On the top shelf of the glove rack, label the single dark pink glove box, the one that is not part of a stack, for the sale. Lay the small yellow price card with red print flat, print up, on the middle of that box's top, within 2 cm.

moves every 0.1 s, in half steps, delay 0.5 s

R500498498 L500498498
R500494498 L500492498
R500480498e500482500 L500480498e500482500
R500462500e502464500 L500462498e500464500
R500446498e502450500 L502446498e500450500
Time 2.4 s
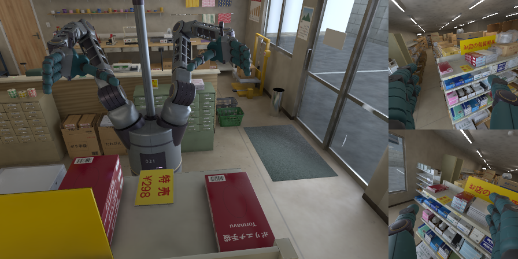C531 R395579460560514421425474439202t500381732i537616735m500616735r463616735e329564639 L522577496479514403403511522202t500620732i537383734m500383734r463383734e479571671

R500444498e508450501 L500444500e496450497
R502448498e504454501 L500448500e498454498
R500452498e500456500 L500454498e500456500
R500456498e494458499 L500458498e504458503
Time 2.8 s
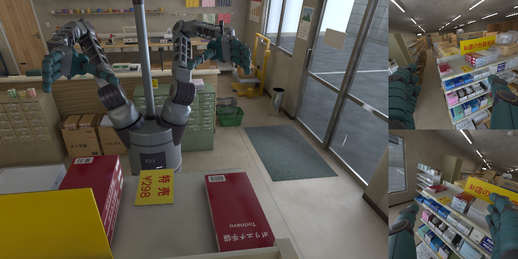C531 R395577460560514421425474439202t500381732i537616735m500616735r463616735e329563639 L522574496479514403403511522202t500620732i537383734m500383734r463383734e479570671

R500464498e490460498 L500464498e506460503
R500478500e488472498 L500478498e505472505
R500492500
hold
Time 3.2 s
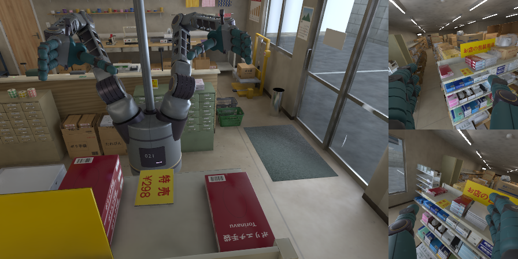C531 R395565460560514421425474439202t500381732i537616735m500616735r463616735e331551639 L522562496479514403403511522202t500620732i537383734m500383734r463383734e478558671

hold
hold
hold
Le506506503
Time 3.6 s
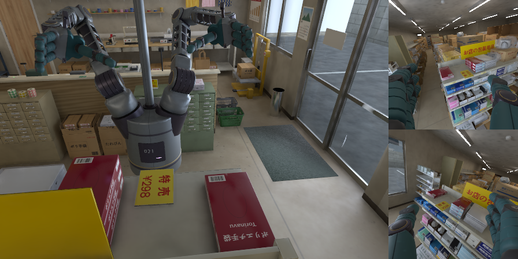C531 R395561460560514421425474439202t500381732i537616735m500616735r463616735e329545639 L523558496479514403403511522202t500620732i537383734m500383734r463383734e479552671

Le524522514
Le543538523
Le553546526
Le551546524
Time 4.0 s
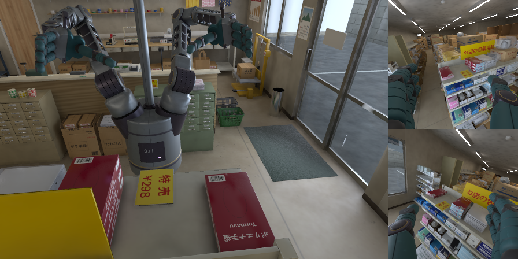C531 R395561460560514421425474439202t500381732i537616735m500616735r463616735e329545639 L523558496479514403403511522202t500620732i537383734m500383734r463383734e479553671

Le548544519
Le546542517
Le546540515
Le545538513
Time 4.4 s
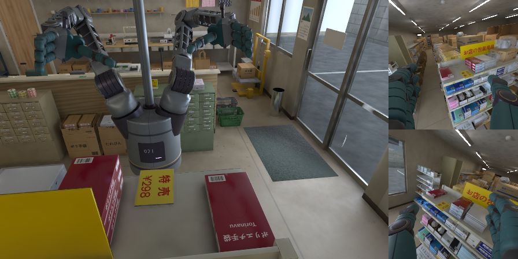C531 R395561460560514421425474439202t500381732i537616735m500616735r463616735e329545639 L522558496479514403403511523202t500620732i537383734m500383734r463383734e486559675

R500498498 Le543538511
Le541538508
L500496498e544536507
Le544536505
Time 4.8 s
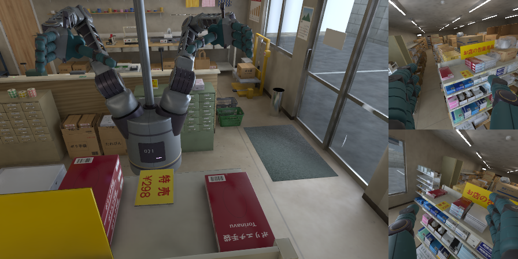C531 R395561460560514421425474439202t500381732i537616735m500616735r463616735e329545639 L523558496479514403403511523202t500620732i537383734m500383734r463383734e496567679

Le542536502
Le540534502
Le540534502
Le541532498
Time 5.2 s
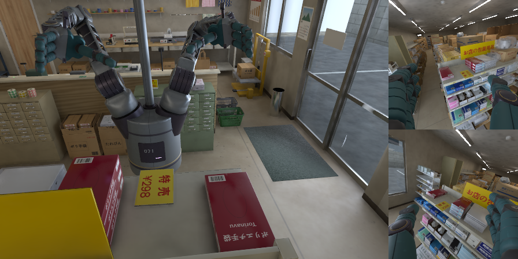C531 R395561460560514421425474439202t500381732i537616735m500616735r463616735e329545639 L523558496479514403403511522202t500620732i537383734m500383734r463383734e503573680

Le541536498
Le541534496
Le543534494
Lt500498500i500502500m500502500r500502500e539532494
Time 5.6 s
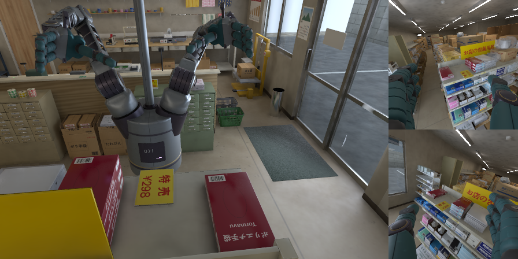C531 R395560460560514421425474439202t500381732i537616735m500616735r463616735e329545639 L523558496479514403403511522202t500620732i537383734m500383734r463383734e514582681

L497502495502500500500t500492500i500508500m500508500r500508500
L496506489504498501500t500488500i500512500m500512500r500512500
L491510480508498499500t500489500i500511500m500511500r500511500e495466495
L484518471512498500500t500491500i500511500m500511500r500511500e494450489
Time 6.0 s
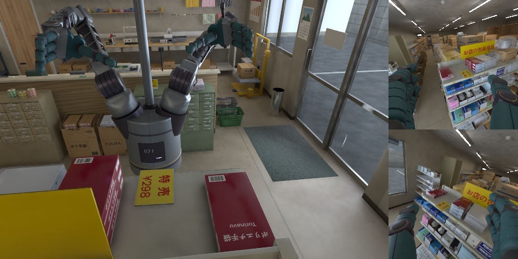C531 R395561460560514421425474439202t500381732i537616735m500616735r463616735e329545639 L523558496479514403403511522202t500620732i537383734m500383734r463383734e520587680

L479524462516496498500t500493500i500511500m500511500r500511500e485426481
L477528452520494499500t500494500i500511500m500511500r500511500
L473532441524494500500t500494500i500511500m500511500r500511500
L468536432526494500500t500493500i500511500m500511500r500511500
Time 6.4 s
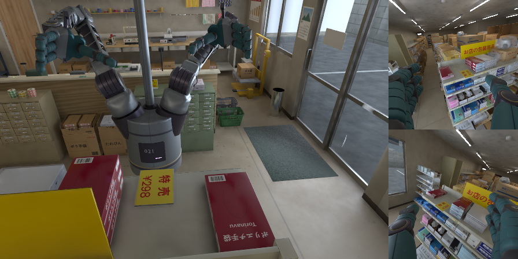C531 R396561460560514421425474439202t500381732i537616735m500616735r463616735e329545639 L523559495480515403403510522188t500610732i537393735m500393735r463393735e525590679

L465540422529494498500t500492500i500511500m500511500r500511500e483364427
L462540415529494498500t500491499i500511500m500511500r500511500e504372410
L461542411526494500500t500491499i500505500m500505500r500504500e516382397
L461540411524494500500t500491499i500505500m500505500r500505500e502386391
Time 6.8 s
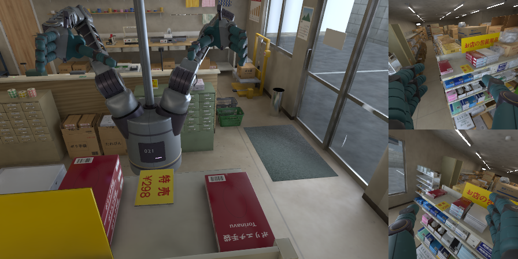C531 R395561461560514421425474439202t500381732i537616735m500616735r463616735e329545639 L519564487482528405402508520167t500602733i537406735m500406735r463406735e522576675

L463538413524494500500t500490500e485388384
L460536415524494500500t500501500i500501500m500501500r500501500e478394377
L458534415522494499500t500496501i500504500m500504500r500504500
L459536411522494499500t500498500i500501500m500501500r500501500
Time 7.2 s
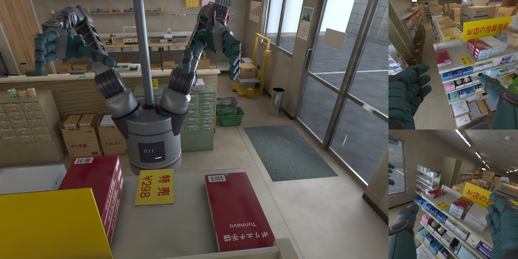C531 R395561460559514421425474439202t500381732i537616735m500616735r463616735e329545640 L511575470487549414402504517142t500591732i537420735m500420735r463420735e520542655

L459536409524494500500t500496500
L459536409524494500500t500489500i500504500m500504500r500504500
L459536409524496500500t500497500i500499500m500499500r500499500
L461536411522496499500t500497500i500501500m500501500r500501500
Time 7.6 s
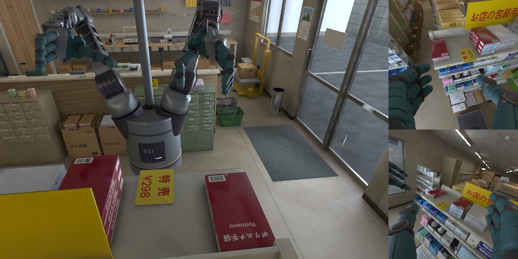C531 R395561460559514421425474439202t500381732i537616735m500616735r463616735e329545640 L504583453491564424401502513135t500586732i537422735m500422735r463422735e516520630

L465534414520496499500t500501500i500498500m500498500r500498500
L464532418520494501500
L464532420520494501500
L462532419520494499500
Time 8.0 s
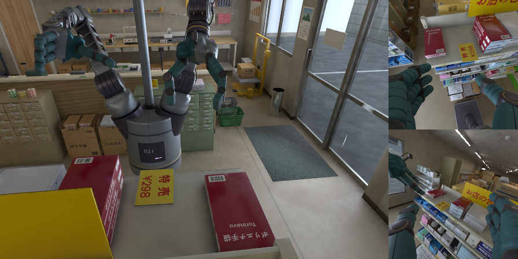C531 R395561460559514421425474439202t500381732i537616735m500616735r463616735e329546640 L496591437495576436400500509126t500580732i537425735m500425735r463425735e514509606

L462534417520496499500e497520346
L464534416522496499500e474522348
L462534415524494500500e450524349
L460536415524494500500e441534345
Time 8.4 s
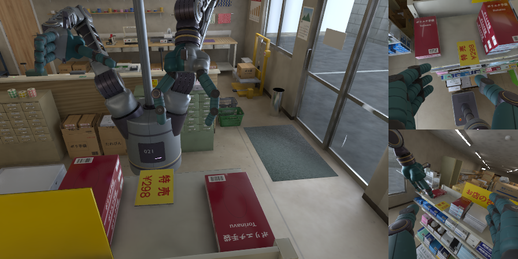C531 R395561460559514421425474439202t500381732i537616735m500616735r463616735e329546640 L489599420497587451400499505127t500579732i537424735m500424735r463424735e518505574

L467534422524494500500
L472530431525494498500
L478526444523494497500
L481524453518494499500
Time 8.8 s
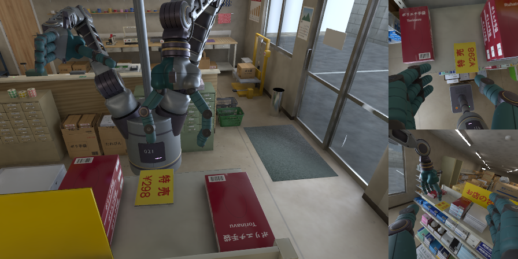C531 R395561460559514421425474439202t500381732i537616735m500616735r463616735e329546640 L482606404498594467400499501127t500579732i537424735m500424735r463424735e519509543

L487520464514496500500
L492516474512496500500
L496512485508498499500
L499510494504498501500
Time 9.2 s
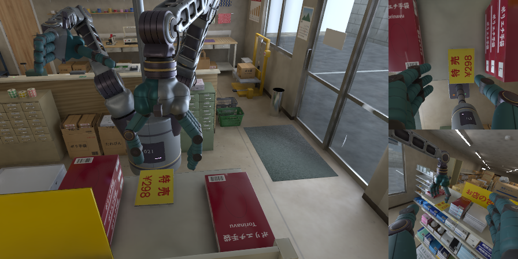C531 R395561459559514421425475439202t500381732i537616735m500616735r463616735e330546640 L474614388500599489400500496127t500579732i537424735m500424735r463424735e505521505

L502504500
hold
L503498505
hold
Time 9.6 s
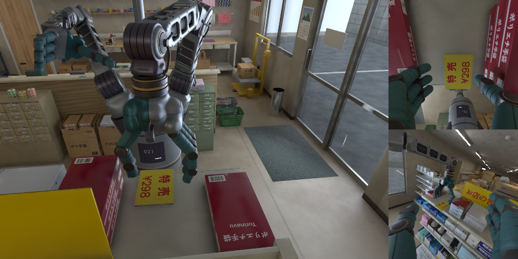C531 R395561460559514421425475439202t500381732i537616735m500616735r463616735e330546640 L472619382501600500400501493127t500579732i537424735m500424735r463424735e498532491

hold
hold
hold
hold
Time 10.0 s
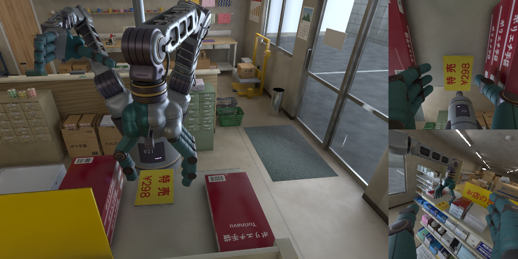C531 R395561460560514421425475439202t500381732i537616735m500616735r463616735e330546640 L471620381501600500400501492127t500579732i537424735m500424735r463424735e498532490

hold
L503494507
L505492509
hold
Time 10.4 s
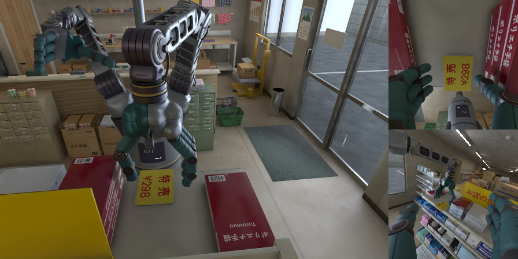C531 R395561460560514421425475439202t500381732i537616735m500616735r463616735e329546640 L471620381501600500400501492127t500579732i537424735m500424735r463424735e498532490

hold
hold
L503498507t500498500i500501500m500501500r500501500
L503498509i500501500m500501500r500501500
L504500513t500493500i500503500m500503500r500503500
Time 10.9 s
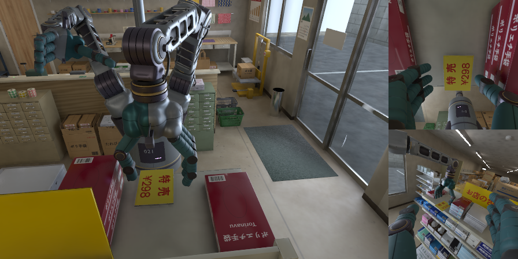C531 R395561460560514421425475439202t500381732i537616735m500616735r463616735e330546640 L472619382501600500400501492127t500579732i537424735m500424735r463424735e498532490

L504500515t500498500i500502500m500502500r500502500
L502500514t500497500
Lt500491500i500505500m500505500r500505500
L501498506t500502500i500501500m500501500r500501500
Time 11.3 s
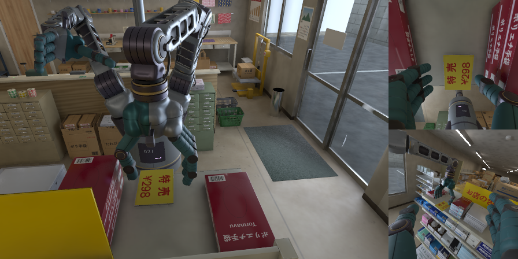C531 R395561460560514421425475439202t500381732i537616735m500616735r463616735e330546640 L472619382501600500400501492127t500579732i537424735m500424735r463424735e498531491

Lt500494500i500505500m500505500r500505500
Lt500503500i500501500m500501500r500501500
L504496503i500500499m500500499r500501500
Li500499500m500499500r500499500
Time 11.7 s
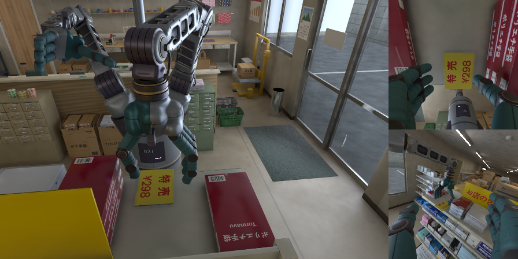C531 R395561460560514421425475439202t500381732i537616735m500616735r463616735e330546640 L472620384501600500400501492119t500574732i537426735m500426735r463426735e499530493

L502506502
L502520502
L502526502
L502518502
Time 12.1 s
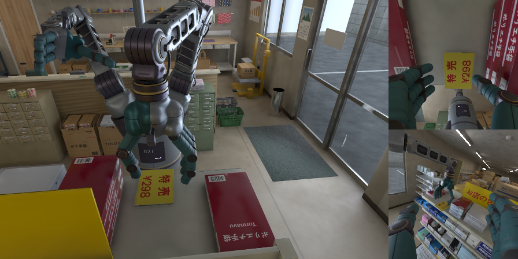C531 R395561460560514421425475439202t500381732i537616735m500616735r463616735e329546640 L472620384501600500400501492116t500573732i537429734m500429734r463429735e499530493

L502506502500500500500
L502498502
hold
L501498504
hold
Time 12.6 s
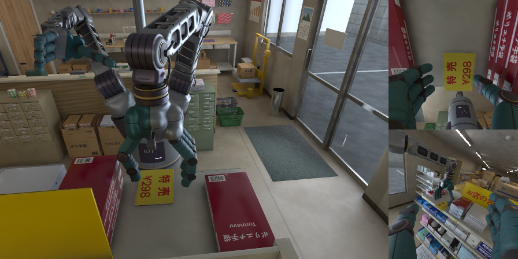C531 R395561460560514421425475439202t500381732i537616735m500616735r463616735e330546640 L472624384501600500400501492117t500574732i537428735m500428735r463429735e499531492

L503500505
L504500503
hold
L501500504
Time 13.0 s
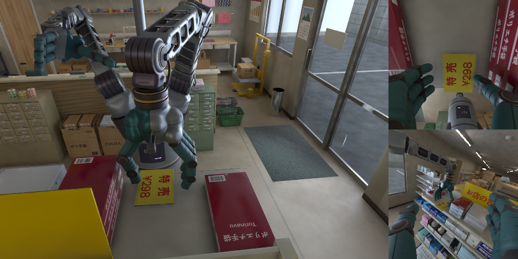C531 R395561460560514421425475439202t500381732i537616735m500616735r463616735e330546640 L472625384501600500400501492117t500574732i537428735m500428735r463429735e499531492

L501500504
hold
L503500505
hold
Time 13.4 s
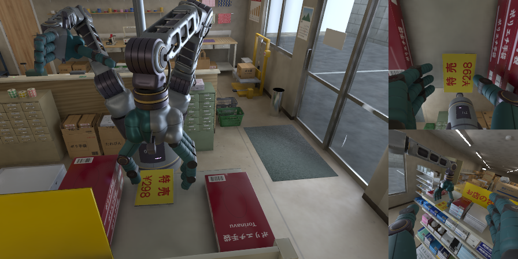C531 R395561460560514421425475439202t500381732i537616735m500616735r463616735e330546640 L472625384501600500400501492117t500574732i537428735m500428735r463429735e499531492

L504500503
hold
hold
L501498504
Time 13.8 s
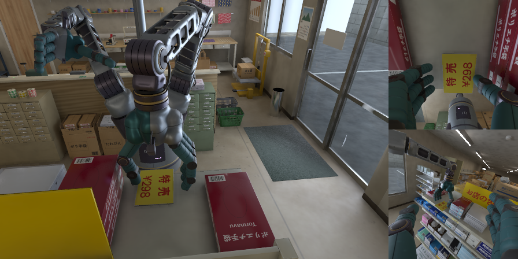C531 R395561460560514421425475439202t500381732i537616735m500616735r463616735e330546640 L472626384501600500400501492117t500574732i537428735m500428735r463429735e499531492

hold
hold
hold
L503498505
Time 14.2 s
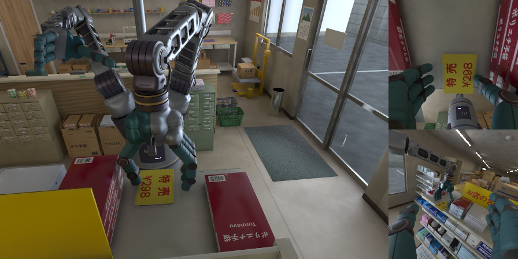C531 R395561460560514421425475439202t500381732i537616735m500616735r463616735e330546640 L472626384501600500400501492117t500574732i537428735m500428735r463429735e499531492

L503500505
L502502502
L502500502
hold
L503498505
L503500505
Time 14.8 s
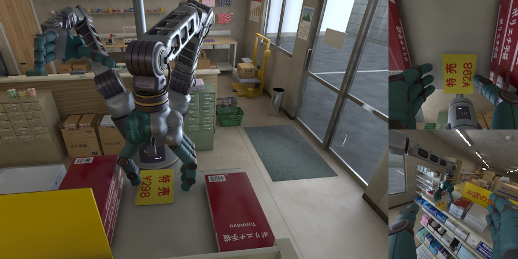C531 R395561460560514421425475439202t500381732i537616735m500616735r463616735e330546640 L472627384501600500400501492117t500574732i537428735m500428735r463429735e499531492

hold
L502500502
L502498502
hold
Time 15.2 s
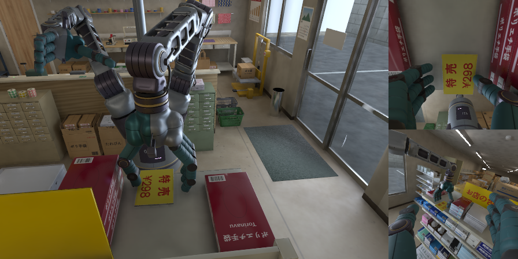C531 R395561460560514421425475439202t500381732i537616735m500616735r463616735e330546640 L472627384501600500400501492117t500574732i537428735m500428735r463429735e499531491

hold
hold
hold
L501500504
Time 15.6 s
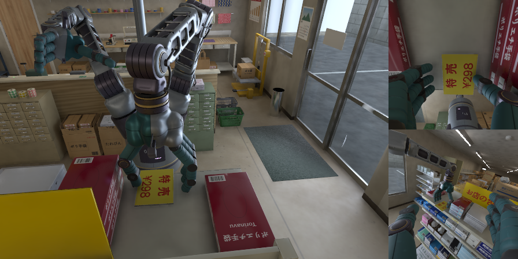C531 R395561460560514421425475439202t500381732i537616735m500616735r463616735e330546640 L472628384501600500400501492117t500574732i537428735m500428735r463429735e500531492

hold
L504502503
L504500503
hold
L501498504
L501500504
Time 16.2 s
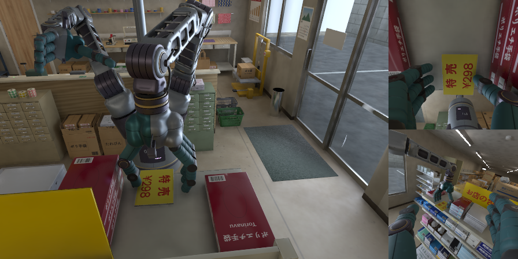C531 R395561460560514421425475439202t500381732i537616735m500616735r463616735e330546640 L472628384501600500400501492117t500574732i537428735m500428735r463429735e500531491

hold
hold
hold
hold
L503500505
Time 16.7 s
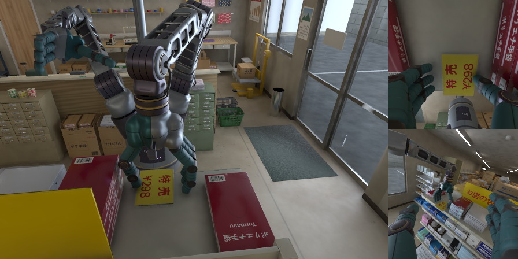C531 R395561460560514421425475439202t500381732i537616735m500616735r463616735e330546640 L472629384501600500400501492117t500574732i537428735m500428735r463429735e500531491

hold
L503500505
L501500504t500500499
L502502502
hold
Lt500501500
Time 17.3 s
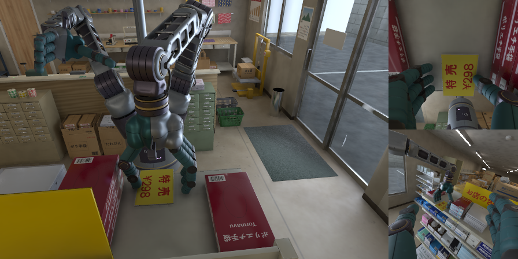C531 R395561460560514421425475439202t500381732i537616735m500616735r463616735e330546640 L472629384501600500400501492117t500574732i537428735m500428735r463429735e500531491

L503500505
hold
Lr500499500
hold
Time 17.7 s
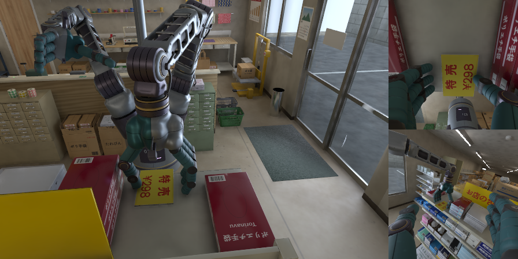C531 R395561460560514421425475439202t500381732i537616735m500616735r463616735e329546640 L472630384501600500400501492117t500574732i537428735m500428735r463429735e500531491

hold
L502502502
hold
L504504503
Lr500499500
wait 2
Lt500501501
hold
Lr500498500
hold
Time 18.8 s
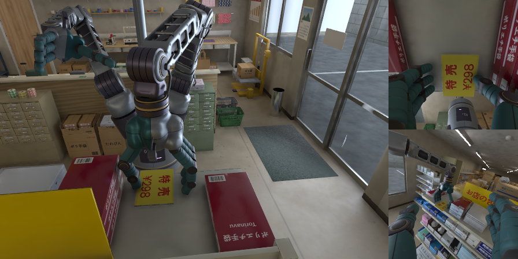C531 R395561460560514421425475439202t500381732i537616735m500616735r463616735e329546640 L472630384501600500400501492118t500574732i537428735m500428735r463429735e500531491

hold
L501504504t500495500i500506500m500506500r500506500
L501504504500500498500t500490500i500511500m500511500r500512500
Lt500489500i500512500m500512500
Lt500489500i500512500m500512500r500512500
Lt500488500i500512500m500512500r500512500
Lt500488500i500512500m500512500r500512500
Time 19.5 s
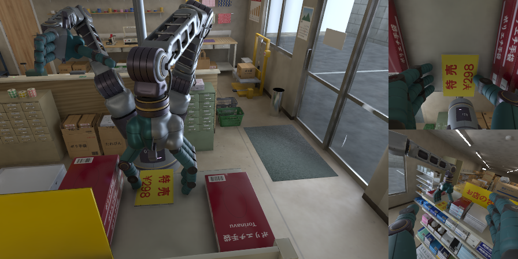C531 R395561460560514421425475439202t500381732i537616735m500616735r463616735e329546640 L472630384501600500400501492118t500575732i537428735m500428735r463428734e500531491

Lt500488500i500512500m500512500r500512500
L506504503t500488500i500505500m500510500r500511500
Lt500488500i500505500m500505500r500505500
Lt500493500i500501500m500501500r500501500
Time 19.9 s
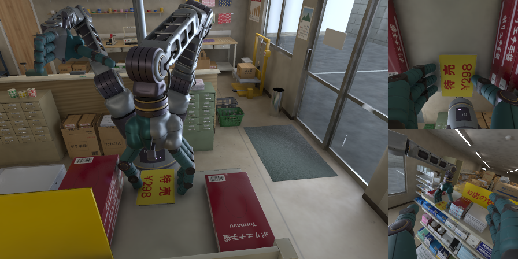C531 R395561460560514421425475439202t500381732i537616735m500616735r463616735e329546640 L471630384501600500400501492100t500568732i537440735m500440735r463439734e500531491

Lt500497499i500502500m500501500
Lt500496498i500503499m500503499r500502499
hold
Lt500496499
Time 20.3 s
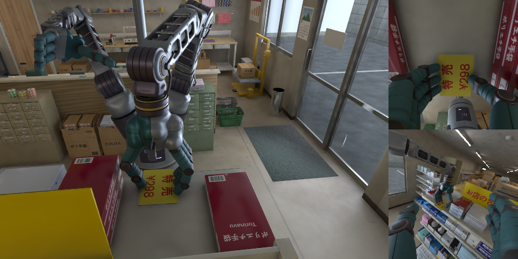C531 R395561460560514421425475439202t500381732i537616735m500616735r463616735e329546640 L471630384500600500400500492077t500558732i537452735m500452735r463452735e500531491

L506502503
hold
Lm500501500
L505504505
hold
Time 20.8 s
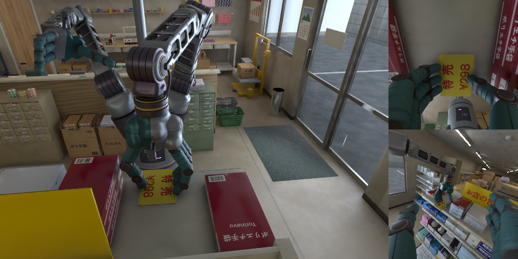C531 R395561460560514421425475439202t500381732i537616735m500616735r463616735e329546640 L471630384501600500400501492074t500556731i537454734m500454734r463454734e500531491

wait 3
L506496503t500493500i500502500m500502500r500502500
L506486503t500492499i500503500m500503500
L504470503r500503500
L501458504
L506450503
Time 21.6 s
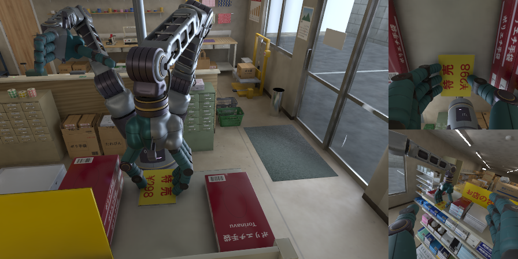C531 R395561460560514421425475439202t500381732i537616735m500616735r463616735e329546640 L471630384501600500400501492074t500556731i537454734m500454734r463454734e500531491

L512450502
L523450493
L536452487
L554460480
